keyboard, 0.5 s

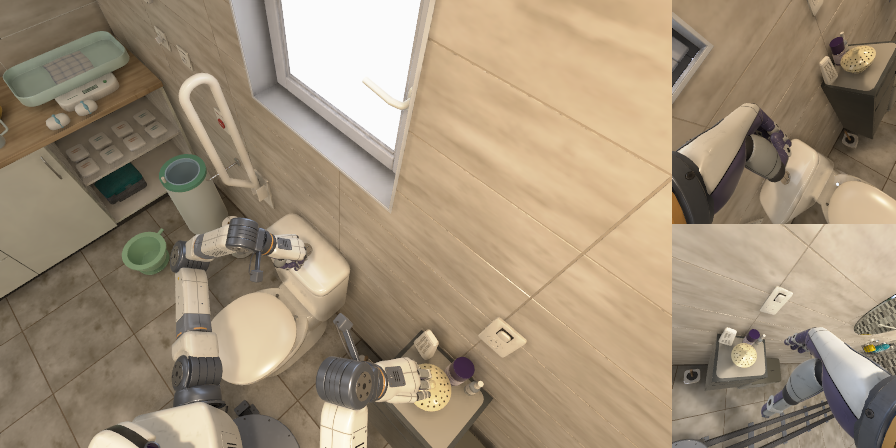R 109 839 143, 0 100 0, 98 0 21, 96, tips 15 -12 123, 21 106 124, 4 106 125, -13 107 122, -28 104 102. L -124 989 466, 0 100 0, -98 0 -21, 0, tips 23 -46 82, 17 -51 125, 6 -44 74, -10 -40 67, -22 -38 60. Base. Camera 2168, -1 85 52, 100 1 0

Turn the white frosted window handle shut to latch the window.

L> d22 r79 w29 i7 q4 l14 thumb -1 1 -1 index 1 4 -1
